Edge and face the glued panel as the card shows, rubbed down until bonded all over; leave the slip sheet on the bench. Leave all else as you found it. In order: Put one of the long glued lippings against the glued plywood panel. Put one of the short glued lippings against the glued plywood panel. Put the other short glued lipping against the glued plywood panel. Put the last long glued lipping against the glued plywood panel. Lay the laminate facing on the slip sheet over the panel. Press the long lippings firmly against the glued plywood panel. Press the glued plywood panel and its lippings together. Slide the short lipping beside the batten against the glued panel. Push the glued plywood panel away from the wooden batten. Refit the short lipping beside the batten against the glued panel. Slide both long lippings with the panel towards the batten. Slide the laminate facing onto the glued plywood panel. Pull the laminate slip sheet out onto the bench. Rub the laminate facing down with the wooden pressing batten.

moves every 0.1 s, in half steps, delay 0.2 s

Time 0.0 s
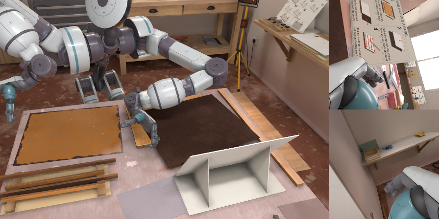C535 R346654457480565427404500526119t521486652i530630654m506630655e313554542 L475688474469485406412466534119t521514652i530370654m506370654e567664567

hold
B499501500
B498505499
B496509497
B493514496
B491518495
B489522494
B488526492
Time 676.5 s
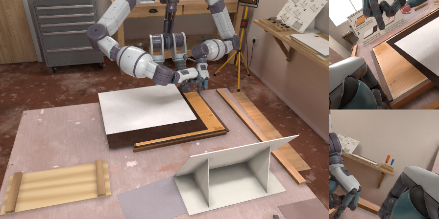C535 R546693584540585535584451523000t529554600i526560654m509554593e414641618 L557724620497598482476517596000t529447600i526444652m509446593e625695745

R560524430487506518500e575476453 L503500496i497484504
R567526421484506522500e586470449 L502500499i497483504
R569524418483508523500e595470454 L503500501i497483504
R570528419483508523500e601472460 L502500504
R568526419483508523500e606470464 L502500504
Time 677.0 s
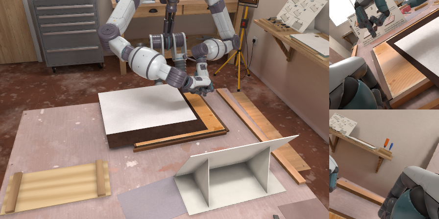C535 R562700563524594522593471524000t529554600i526560654m509554593e435636606 L557724622497598482476517595000t530446600i526439654m509446593e625695746

R565528422482506521500e607472470 L502500504
R559526428483506518500 L503500501i498489502
R546524442487506514500 L503500501
R531524456491504509500 Li498492502
R519522467494502506500
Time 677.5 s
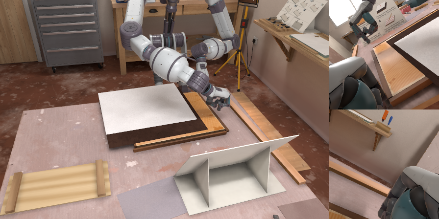C535 R577707544509599510597488522000t529554600i526560654m509554593e463630600 L557724623497598481475517595000t530445600i525435655m509446593e625695747

R514522472497500504500 Li499494501
R514522475497500504500 Li499493501
R515522476 Li499495501
R513520477 L502500499i499496501
R510518481499500503500 Li499497501
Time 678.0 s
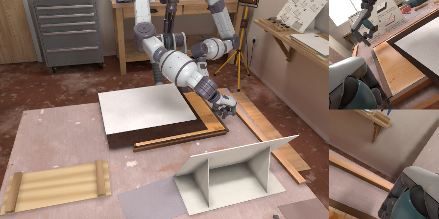C535 R581713537507599509597491521000t529554600i526560654m509554593e479632601 L557724623497598481475517595000t530445600i525436655m509446593e625695747

R509514486 Li500498500
R505508493
R501504497498500501500 Li500502499
R499500498 Li500501500
Li500501500
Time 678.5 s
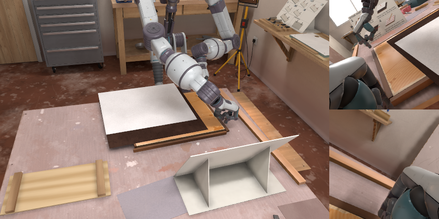C535 R583716534506599509597493522000t529554600i526560654m509554593e488632603 L557724623497598481475517595000t530445600i525436655m509446593e625695747

Li500502500
Li501505499
R500504500 L498500501i501504499
R498506501 L499500503
R498510501
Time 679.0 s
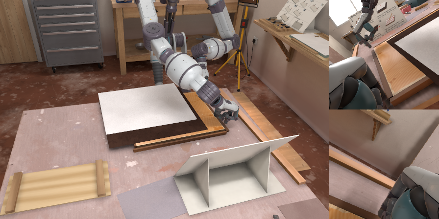C535 R582716534506600508597493522000t529554600i526560654m509554593e488632603 L557724623497598481475517595000t530445600i526439654m509446593e625695747

R498510501
R499512503500498500500
R498510501
R498508501
R498506501
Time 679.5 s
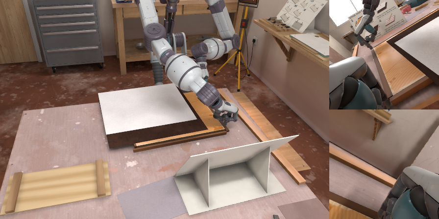C535 R582719534506600508597493522000t529554600i526560654m509554593e489634604 L557724623497598481475517595000t530445600i526440654m509446593e625695748

hold
hold
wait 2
R500502500
R500504500
R500504500
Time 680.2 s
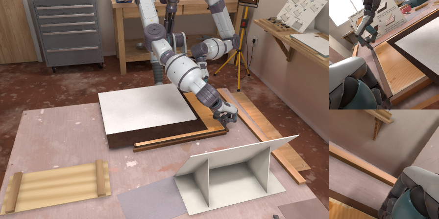C535 R582720535506600508597493522000t529554600i526560654m509554593e489634604 L557724623497598481475517595000t530445600i526440654m509446593e625695748

R500504500
R500504500
R500504500
R502504499
R500504500
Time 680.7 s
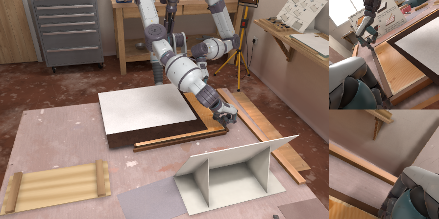C535 R582721534506600508597493522000t529554600i526560654m509554593e490635604 L557724623497598481475517595000t530445600i526440654m509446593e625695748

R500506500
R500504500
R500504500i500499500
R500500500i500499500
hold
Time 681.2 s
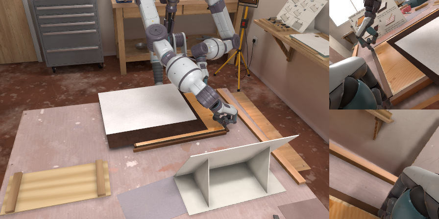C535 R582722535506600508597493522000t529554600i526560654m509554593e491635605 L557724623497598481475517595000t530445600i526440654m509446593e625695748

hold
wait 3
R497500499
R496500500
R495500498 L497500499
R493500499
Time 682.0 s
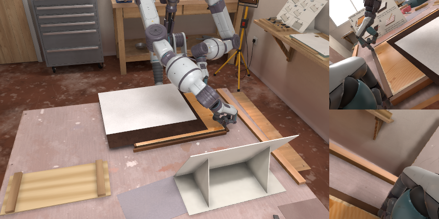C535 R582721535506600508597493522000t529554600i526560654m509554593e490635604 L557724623497598481475517595000t530445600i526440654m509446593e625695748

R493500499 L496500497
R492502498 L496500497
R492502498 L495500498
R492502498 L495500498
R489502497 L494500497
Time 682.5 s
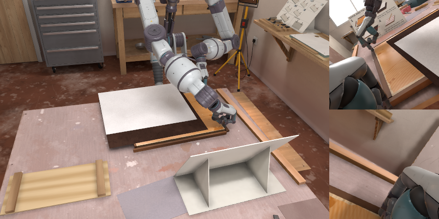C535 R581721534506600508597493522000t529554600i525563655m509554593e489635604 L556724623497598481475517595000t530445600i526440654m509446593e624695747

R488502495 L492500498
R488504495i501494498 L489500497
R489504497i501493498 L489500497i500502499
R489502497 L489500497
R488502495i501493498 L492500498
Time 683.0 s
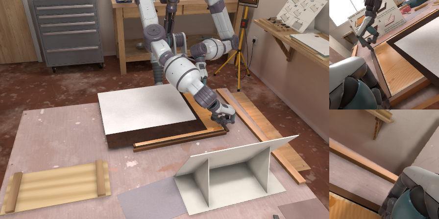C535 R579721534506600508597493522000t529554600i525564655m509554593e488635604 L555724622497598481475517595000t530446600i526440654m509446593e623696747

R489504497i502491497 L492500498i500501500
R489504497i502490496
Ri502490496
hold
Ri501490496
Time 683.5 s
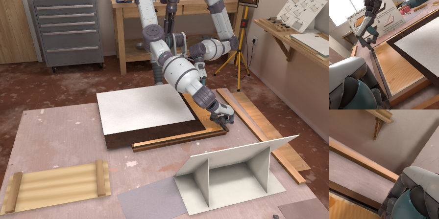C535 R578721533506600508597493522000t529554600i526562654m509554593e487635604 L554724622497598481475517595000t530446600i526440654m509446593e622697746

Ri501490496
Ri501489496
R492500498i501494498 L496500497
R489500497i501493497 L492500498
R484502495i502491496 L489498497
R482502496i501492497 L486498496
R481502494i501494498 L484500495
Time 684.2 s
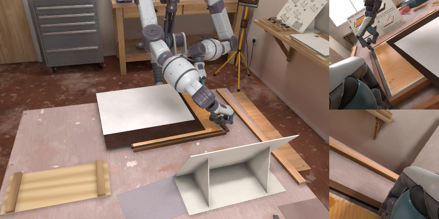C535 R577721533506600508597493522000t529554600i525562654m509554593e486635604 L553724622497598481475517595000t530446600i526440654m509446593e620697745

R484502495i502487495 L485500497
R484502495501500502500i502491496 L485500497
R484502495i502489496 L486500496i500501499
R484502495i502489495 L489500497
R487502498 L490500498
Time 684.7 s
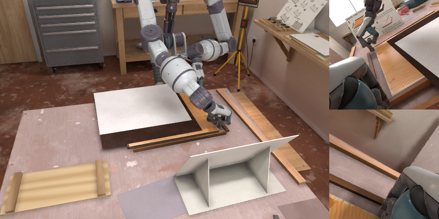C535 R573722532505600508597493523000t529554600i526558653m509554593e485635604 L549723620497598481475517595000t530446600i526440654m509446593e617699744

R489502497i503487494
Ri502489495 Li500499500
Ri501486494
Ri498491495
Ri500493496 Li499499500
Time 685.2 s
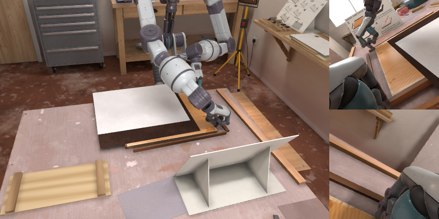C535 R572721532505600508597493523000t529554600i529550650m509554593e484635603 L548723620497598481475518595000t529446600i526441653m509446593e616699743

R497508499i503490495
R500506500i502493497 L502500499i499498500
R501504502 L502498499
R504502503i502493496 L504494500
R508498502i502493496 L504490498
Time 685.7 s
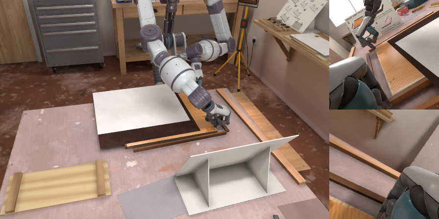C535 R572721532505600508597494522000t529552601i528549649m509554593e484635603 L548723620497598481475517595000t529446600i526440653m509446593e617699744

R508490502i501494497 L504486498i500498501e506498490
R505478502i500501501 L502482499i500499501e505498488
R503468501i499506503 L501482497501500497500e501500488
R502464504499498498500i499505502 L498484492500498491500i500501500e489504483
R498466505501496497500i499505502 L499490489497496486500e482508480
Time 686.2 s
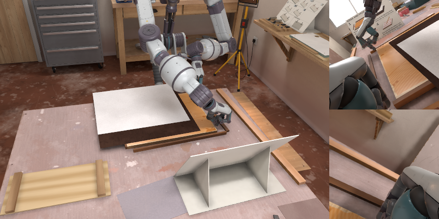C535 R574716532505600508597493523000t529553600i527553651m509554593e481634602 L549719620499598481475518595000t530445600i526440654m509446593e618699742

R493476517500486496500 L500496487496496480500
R490486532501474493500 L499500485496494475500
R486492542502464490500i499502501e488500499 L498498483495494473500i500501500
R482500551502456490500e495504503 L497500486496494475500
R482504555501454488500i499501500e497510504 L499502489497496481500
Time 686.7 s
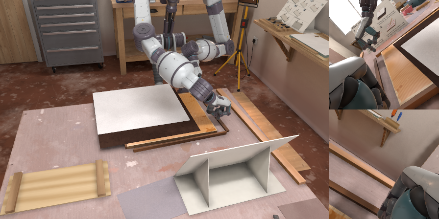C535 R572711538509599509591489540000t529554600i526558653m509554593e475632601 L550718616517596478475526593000t530445600i526440654m509446593e611701735

R480504556501454488500 L499500494498498488500
R479502554502452490500 L500500496
R482502555502452490500i500501500 L499500498501500497500
R482504555502452490500
R480504556502452490500
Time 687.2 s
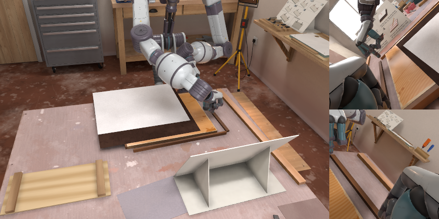C535 R567711553514598512564481574000t529554600i526559653m509554593e473635602 L550718614528593477476530593000t530446600i526440654m509446593e608702732

R482504555503454489500i500502501e503502501
R482504555502454490500
R482502555502452490500i500501500
R482502555502452490500
R485504553502458490500
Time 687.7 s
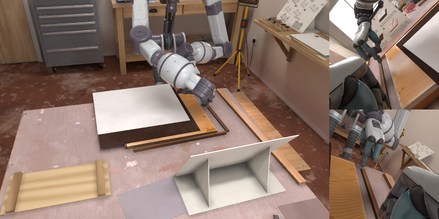C535 R562712569518597519524477594000t529554600i526560654m509554593e471637603 L550718614528593477476530593000t530446600i526440654m509446593e608702732

R488506550501464493500
R491508543502474495500i499502501e494502501
R495510537501486497500
R496512534i500501500
R497514533
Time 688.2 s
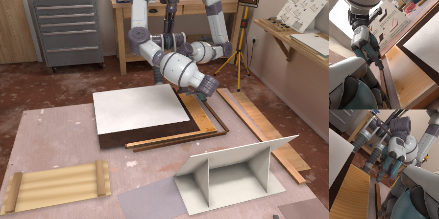C535 R558714582518595524495477597000t529554600i526560654m509554593e468639603 L550718614528593477476530593000t530446600i526440654m509446593e608702732

R498512530
R498512530
R498512530i499502501
R499512528
R500508521i500501500
